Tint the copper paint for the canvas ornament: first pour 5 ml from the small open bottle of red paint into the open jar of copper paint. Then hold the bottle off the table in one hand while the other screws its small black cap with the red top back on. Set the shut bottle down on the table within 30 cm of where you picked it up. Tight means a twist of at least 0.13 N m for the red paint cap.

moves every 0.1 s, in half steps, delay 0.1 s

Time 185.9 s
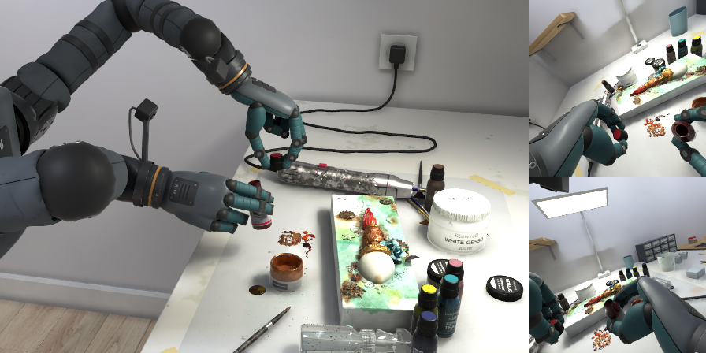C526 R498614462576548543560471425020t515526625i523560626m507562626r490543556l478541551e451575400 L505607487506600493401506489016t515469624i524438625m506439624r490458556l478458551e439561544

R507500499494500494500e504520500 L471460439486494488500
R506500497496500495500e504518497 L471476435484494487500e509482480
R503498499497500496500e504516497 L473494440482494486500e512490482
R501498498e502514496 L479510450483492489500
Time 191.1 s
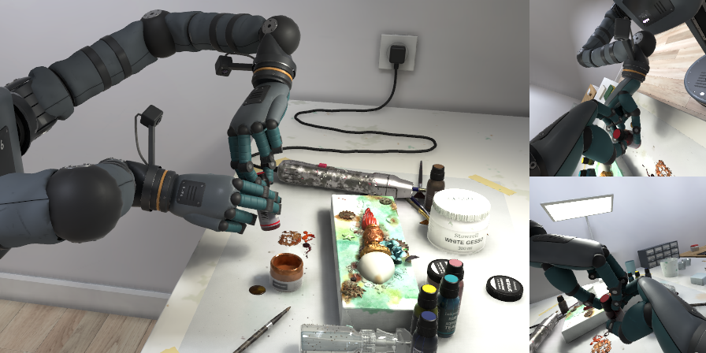C526 R501614462579547541559465427020t516525625i523560625m507562626r490543556l478541551e452580399 L499606465521594473553512584015t514469624i524439625m507439625r490457556l478458551e454570535

Lt500501500i500498500m500498500
Lt500502500i500498500m500498500
Lt500503500i500498500m500497500
Lt500505500i499493500m500493500r500502502l500501502
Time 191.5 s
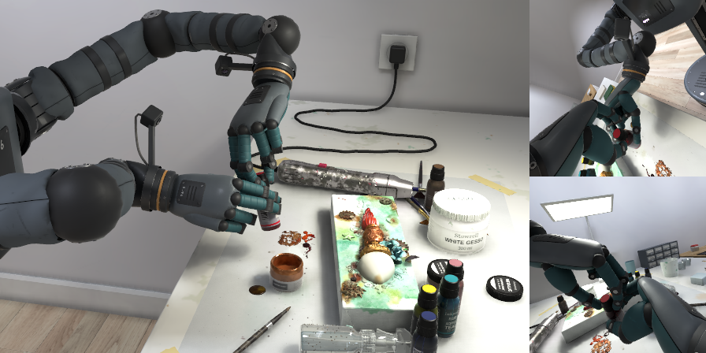C526 R501614462579547541559465427020t516525625i523560625m507562626r490543556l478541551e452580399 L499606465521594474553512584019t514471624i525436626m506436625r490457556l478458551e454570535

Li499493499m500493499r500501504l500501503
Lt501503500i499496500m500496500r500501503l501503504
Lr500501506l501501505
Li500501500
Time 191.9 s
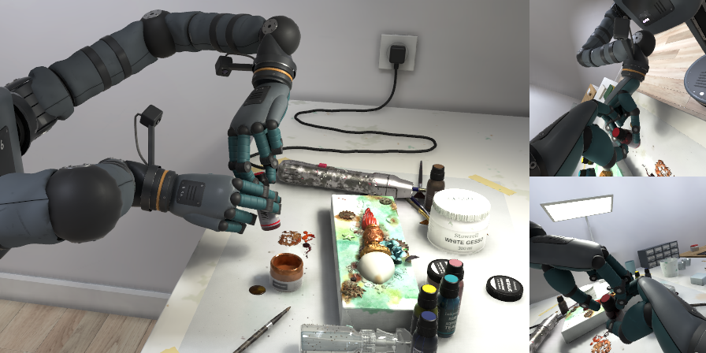C526 R501614461579546541559465427020t516526625i523560625m507562626r490543556l478541551e452580399 L499606465521594474553512584030t514475624i524429625m507431624r490459560l478460554e454570535

Lr500500504l500500503
L496498498499490502500m500498501r500500502
L496500498494472508500r500500502l500500502
L498500499488448514500
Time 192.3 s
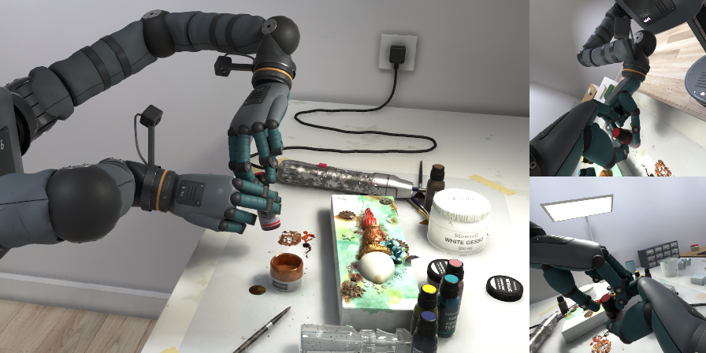C526 R501614461579546541559465427020t516526625i523560625m507562626r490543556l478541551e452580399 L499606465521594474550512586030t515476624i524430625m507430625r490460565l479461559e453570536

L500498500485424519500m499499500
L499498497483414523500
L497498496482420522500
L496498498482426520500
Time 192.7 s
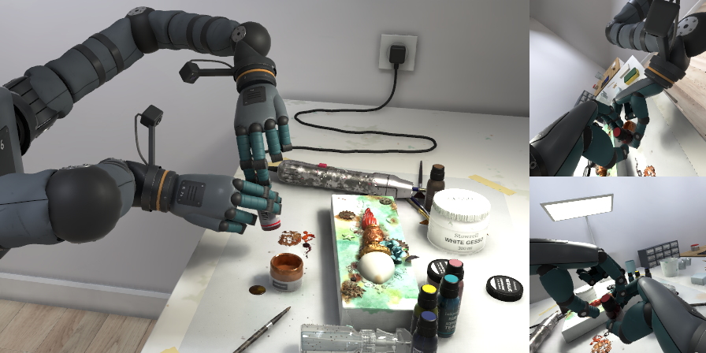C526 R501614462578547541559465427020t516526625i522560625m507562626r490543556l478541551e452580399 L499606465521594475500526597031t515476624i524430625m506430625r490460566l479461560e444571545

L496500498486434518500
L497498496487442516500m500501500
L497498496487446516500
L497498496488450514500e468408458
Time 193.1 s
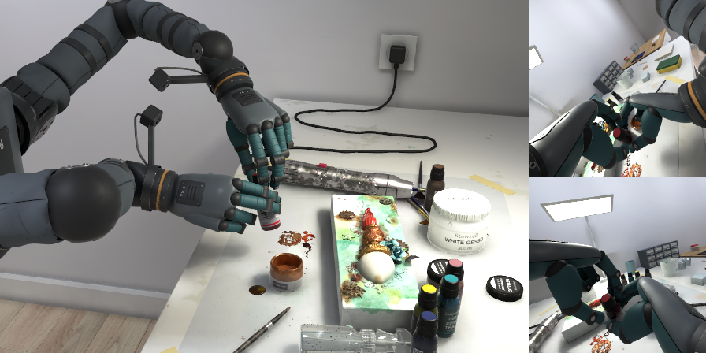C526 R501614461579546541559465427020t516526625i523560625m507562626r490543556l478541551e452580399 L499606465521594475451533580031t515476624i524431625m506429625r490460566l479461560e436564548

L498498499490460510500
L500498500494470508500i500498501
L500502500495476509500i500498501e480436440
L498500499496476507500i500498501e487454452
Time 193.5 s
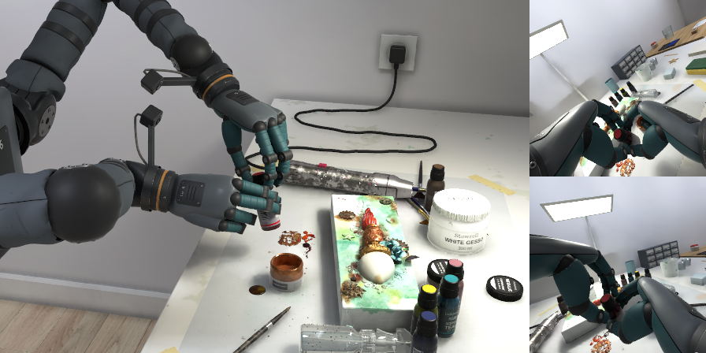C526 R501614461579546541559465427020t516526625i523560625m507562626r490543556l478541551e452580399 L499606465521594474427533559030t515476624i524431625m506430625r490460566l479461560e429546538

L496500498494476506500
L496500498494476506500
L498500499494478506500i500499500
L498498499494476506500
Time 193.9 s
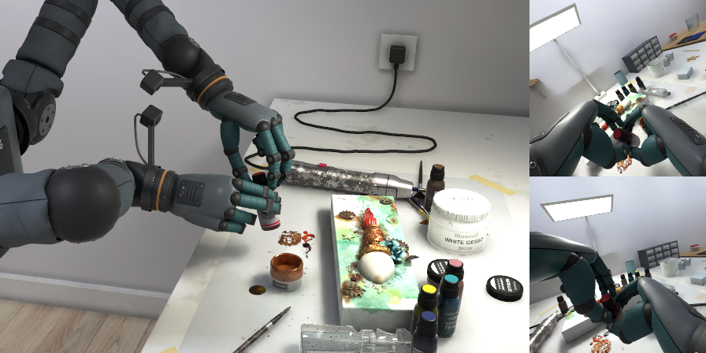C526 R501614462579547541559465427020t516526625i523560625m507562626r490543556l478541551e452580399 L499606465521594474416531544031t515476624i524430626m506430625r490460566l479461560e428543535

L498500499491456513500e519506494
L499500497484428521500i500501500e536508483
L499498497482424520500e543508475
L498498499487438516500e538508475
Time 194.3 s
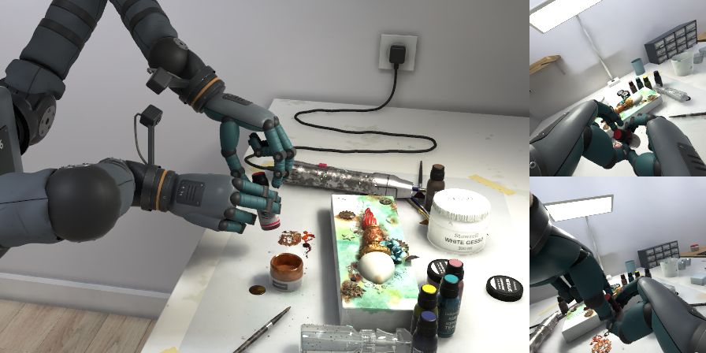C526 R501614462579546541559465427020t516526625i523560625m507562626r490543556l478541551e452580399 L499606465520594474403524510031t515476624i524429626m506430625r490460566l479461560e432544534

L497498501493462510500
hold
hold
hold
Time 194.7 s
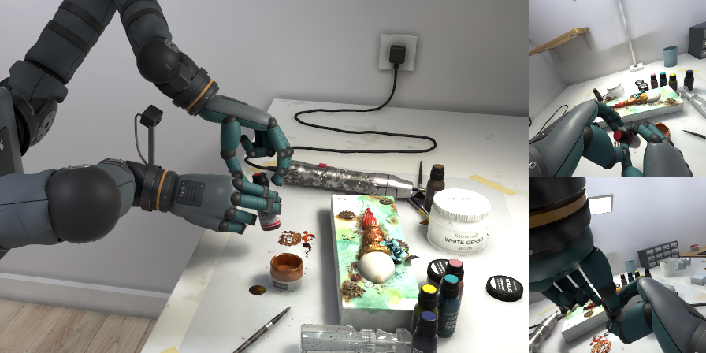C526 R501614461579547541559465427020t516526625i523560625m507562626r490543556l478541551e452580399 L499606465521594474404516479031t515476624i524430626m506430625r490460566l479461560e437545530

L498500499
hold
hold
Lt500498501i500505500m500503500
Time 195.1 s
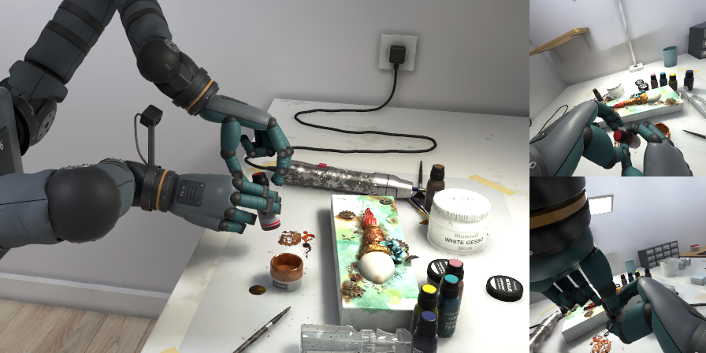C526 R501614462579547541559465427020t516526625i523560625m507562626r490543556l478541551e452580399 L499606465521594474404516479031t515476624i524430626m506430625r490460566l479461560e437545530

Lt500496501i500507500m500505500
Lt500496500i500507499m500505500
Lt500494500i500507500m500505500
Lt500494500i500506500m500505500
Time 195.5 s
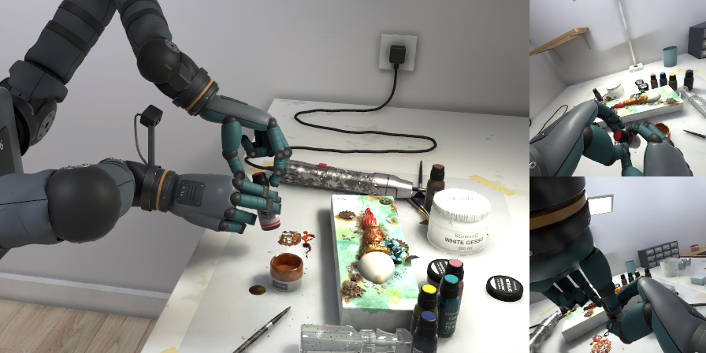C526 R501614462579547541559465427020t516526625i523560625m507562626r490543556l478541551e452580399 L499606465521594474403516479022t515473625i524437626m506435625r490460566l479461560e437545530

Lt500500499i500501500m500505500
Lt500500499m500505500
Lm500505500
Lt501495499i499504499m500501499
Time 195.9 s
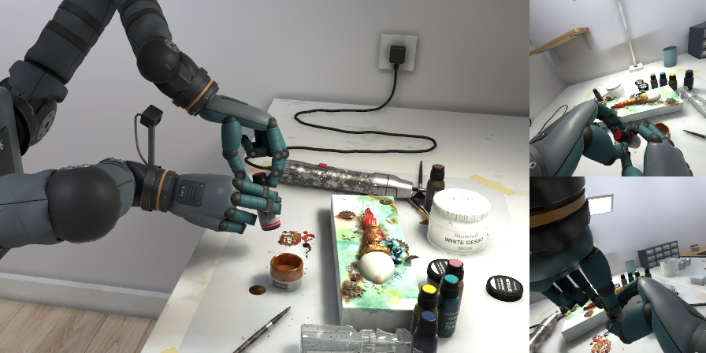C526 R501614462579547541559465427020t516526625i523560625m507562626r490543556l478541551e452580399 L499606465521594474403516479018t515473625i524439626m506440626r490460566l479461560e437545530

Lt501488497i499507498m500503497r500500498l500500498
Lt502482495i499509497m500506496r500500497
Ll501500497
Lt502486496r500500497
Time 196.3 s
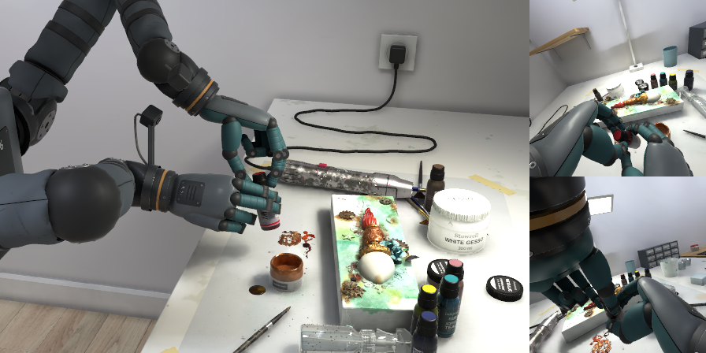C526 R501614462579547541559465427020t516526625i523560625m507562626r490543556l478541551e452580399 L499606465521594474403516479015t514471624i524440626m506441625r490460564l478461558e437545530

Lr500500497l501499498
Lm500505498l501500498
Lr500500497l500500498
hold
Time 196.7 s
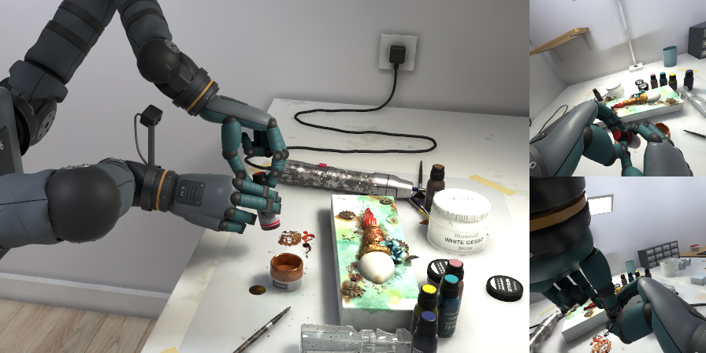C526 R501614462579547541559465427020t516526625i523560625m507562626r490543556l478541551e452580399 L499606465521594474403516479015t514471624i525440625m506442625r491460561l479460556e437545530

Lr499500497l500500498
hold
Lr500499498l500499498
L498498499500502500500e508510506
